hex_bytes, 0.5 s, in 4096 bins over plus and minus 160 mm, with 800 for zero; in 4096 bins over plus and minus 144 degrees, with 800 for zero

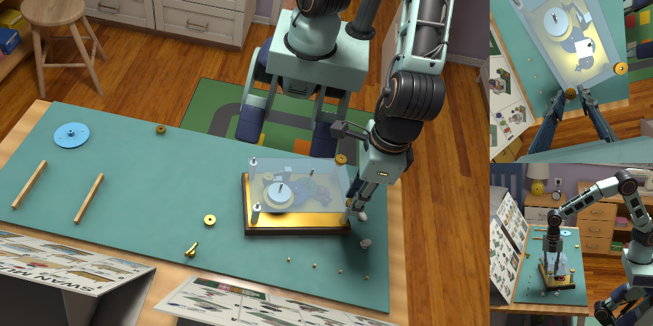R 281 643 423, 0 100 0, 19 0 98, 31. Base. Camera 772, 7 79 61, 100 -9 0

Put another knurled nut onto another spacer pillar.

83D7EE70D8008007E1BCC800800800
